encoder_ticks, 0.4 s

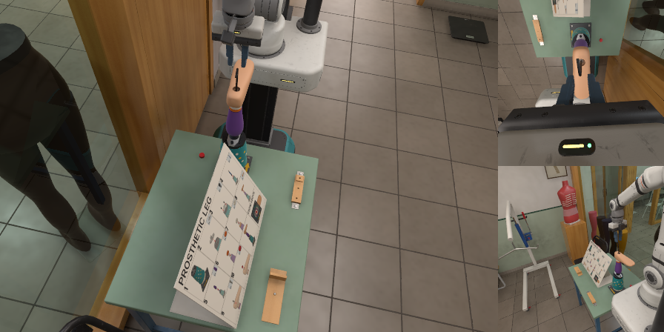R joints 3 -4 124 0 65 -6, 390 -19 494, -9 0 -100, 5 -100 0, 22. Torso joints 596. Base. Camera 1109 108 1105, -56 -5 -82, -19 98 6
2084,2004,3456,2045,2791,1984,22,596,0,0,2048

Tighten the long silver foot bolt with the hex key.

2084,2017,3480,2045,2753,1983,14,596,0,0,2048
